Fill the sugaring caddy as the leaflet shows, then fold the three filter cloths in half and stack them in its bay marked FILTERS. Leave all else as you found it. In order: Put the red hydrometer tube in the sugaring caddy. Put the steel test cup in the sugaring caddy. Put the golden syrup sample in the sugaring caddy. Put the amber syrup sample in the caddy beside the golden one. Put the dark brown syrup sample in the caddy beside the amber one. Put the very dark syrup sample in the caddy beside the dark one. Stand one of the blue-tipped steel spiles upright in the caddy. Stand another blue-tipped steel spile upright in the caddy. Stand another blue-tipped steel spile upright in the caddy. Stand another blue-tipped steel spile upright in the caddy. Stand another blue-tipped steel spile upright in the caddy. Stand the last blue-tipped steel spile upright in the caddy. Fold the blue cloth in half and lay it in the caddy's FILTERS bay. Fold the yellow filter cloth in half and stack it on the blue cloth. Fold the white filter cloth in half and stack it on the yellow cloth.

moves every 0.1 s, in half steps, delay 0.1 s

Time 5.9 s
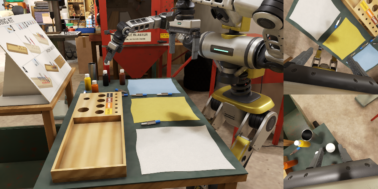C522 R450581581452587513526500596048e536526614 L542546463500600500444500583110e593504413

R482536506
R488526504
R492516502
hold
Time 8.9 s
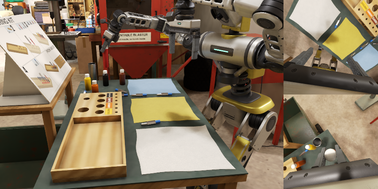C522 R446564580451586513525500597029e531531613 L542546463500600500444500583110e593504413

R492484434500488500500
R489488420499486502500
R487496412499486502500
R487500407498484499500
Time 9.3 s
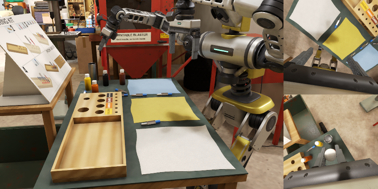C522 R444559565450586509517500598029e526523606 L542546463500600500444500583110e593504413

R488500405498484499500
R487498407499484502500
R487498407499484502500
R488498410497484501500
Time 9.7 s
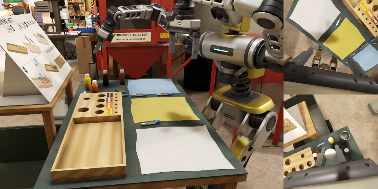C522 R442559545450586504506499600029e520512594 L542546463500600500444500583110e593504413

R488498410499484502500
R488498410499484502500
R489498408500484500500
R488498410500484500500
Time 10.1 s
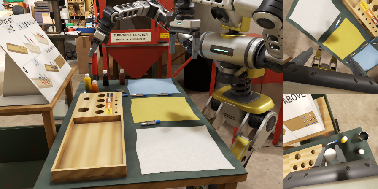C522 R439559526450586498495500600029e515506581 L542546463500600500444500583110e593504413

R488500410499484502500
R490502414497486501500e473514445
R490504418500486500500e471522449
R491512431500488500500
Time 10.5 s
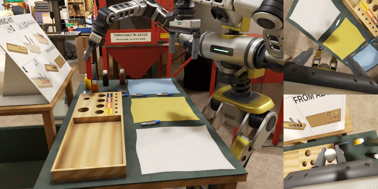C522 R437559509450586492485500599029e510506567 L542546463500600500444500583110e593504413

R493520444499490502500
R495528459499492502500
R496536472
R498542485500498500500
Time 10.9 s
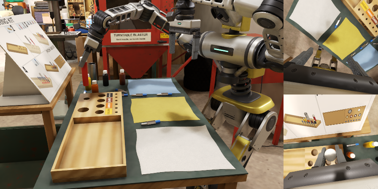C522 R435564494451586488476500597029e506509558 L542546463500600500444500583110e593504413

R499542494
R500536500
R501528503
R502520501
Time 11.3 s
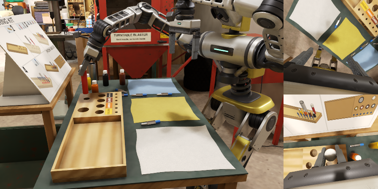C522 R435572492451586487475500597029e504512556 L542546463500600500444500583110e593504413

R500514500
hold
hold
hold
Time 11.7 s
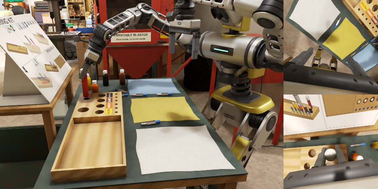C522 R435576492451586488475500597029e504513555 L542546463500600500444500583110e593504413

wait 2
R500500500
R500504500
R502508501
R502510501
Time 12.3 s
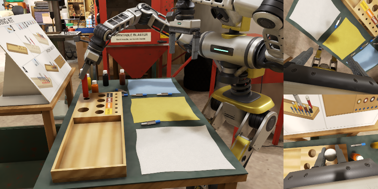C522 R435576492451586487475500597029e504513555 L542546463500600500444500583110e593504413

R500510500
R500512500
R500512500
R500512500
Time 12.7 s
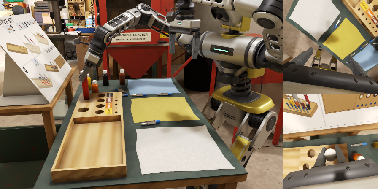C522 R435578492451586487475500597029e504513555 L542546463500600500444500583110e593504413

R500510500
R500510500
R500510500
R500512500
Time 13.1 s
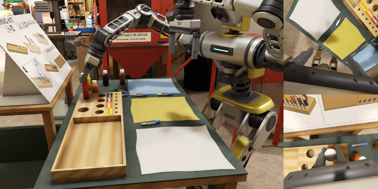C522 R435581492451586487475500597029e503514555 L542546463500600500444500583110e593504413

R502510501
R502510501
R500510500
R500512500
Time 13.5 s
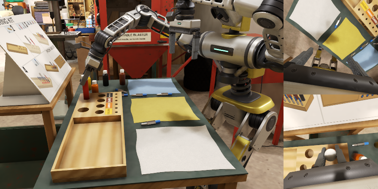C522 R435583492451586488475500597029e503515555 L542546463500600500444500583110e593504413

R501510498
R501510498
R500510500
R499512502
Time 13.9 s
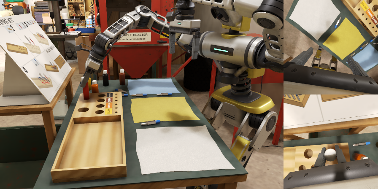C522 R435585492451586487475500597029e502515554 L542546463500600500444500583110e593504413

R499514502
R500500500
hold
hold
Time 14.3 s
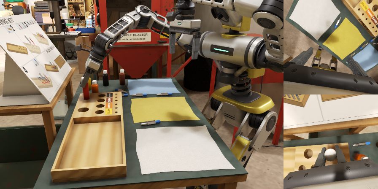C522 R435585492451586487475500597029e502515554 L542546463500600500444500583110e593504413

hold
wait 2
R499502502500500500527
hold
hold
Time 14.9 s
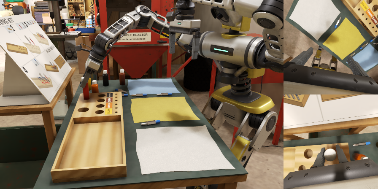C522 R435585492451586487475500597034e502515554 L542546463500600500444500583110e593504413

hold
hold
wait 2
R504494500
R506488501
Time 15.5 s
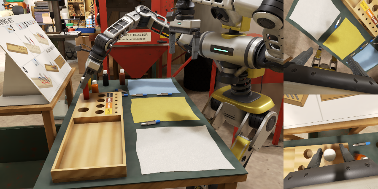C522 R435585492451586487475500597056e502515554 L542546463500600500444500583110e593504413

R512476503
R517466503500500500504
R518452504
R518440504500500500504e511482521
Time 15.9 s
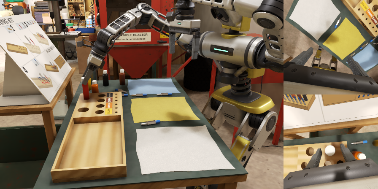C522 R438579493451586487475500597060e504513556 L542546463500600500444500583110e593504413

R517438503e510486518
R511442502
R507456500
R504472500
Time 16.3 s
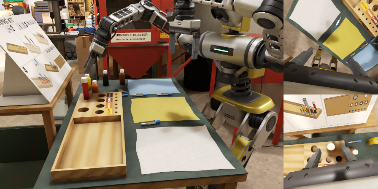C522 R441567493451586487475500597064e507509560 L542546463500600500443500583110e593504413

R502488501
R500496500500500500503
hold
hold
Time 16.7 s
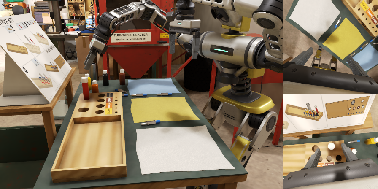C522 R442564493451586487475500597067e508507560 L542546463500600500444500583110e593504413

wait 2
R498498503
R493492515502502501500
R487482536502506504500
R480470563503508507500
R476462591505512508500
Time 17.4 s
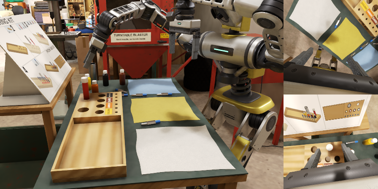C522 R441563495450586488476499597067e508507562 L542546463500600500444500583110e593504413

R474456613504516509500e519502571
R478456630505518510500e524510583
R484460643505520510500
R495468648505520508500
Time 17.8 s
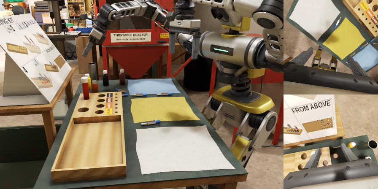C522 R435553520443582497488495599067e512507577 L542546463500600500444500583110e593504413

R505482647502520504500
R510498638501518503500
R515514623500516500500
R522526601498514499500
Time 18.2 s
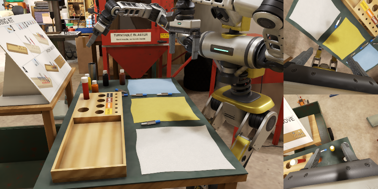C522 R435549551440580506502493600067e520514597 L542546463500600500444500583110e593504413

R525534577497510498500
R521540553496506495500
R519542531496502495500
R516540512497500498500
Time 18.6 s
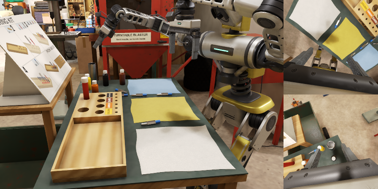C522 R440556568442581508509496600067e525531609 L542546463500600500444500583110e593504413

R513534498497498498500
R511526490497498498500
R508520486498498499500e493540496 Le499500502
R505514489497498501500e493536493
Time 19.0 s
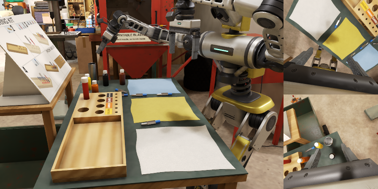C522 R443563569443582505507499600067e524546610 L542546463500600500444500583110e593504413

R501506491e494522494
R502504497e500506500
R501500498e500498500
hold
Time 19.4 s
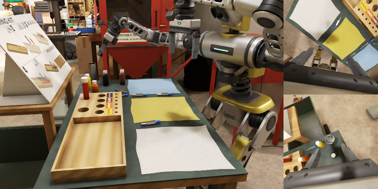C522 R443565567443582503506500600067e523551609 L542546463500600500444500583110e593504413

hold
R497504501500498500500
R493510500
R487518502
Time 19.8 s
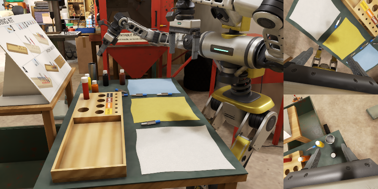C522 R443565567443582503506500600067e523551609 L542546463500600500444500583110e593504413

R480526502
R473536502e497502498
R468544502e487524487
R465550499
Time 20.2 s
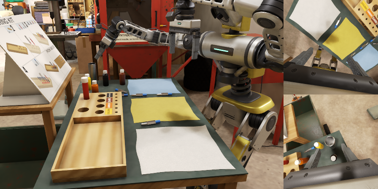C522 R439571567443582503506500600067e523551609 L542546463500600500444500583110e593504413

R464552501500500500497
R466550502
R467546500
R473540502
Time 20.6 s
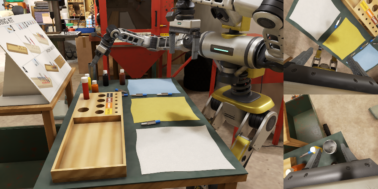C522 R432582568443582503505500600064e519559605 L542546463500600500444500583110e593504413

R478532501
R486520500
R490512501
hold
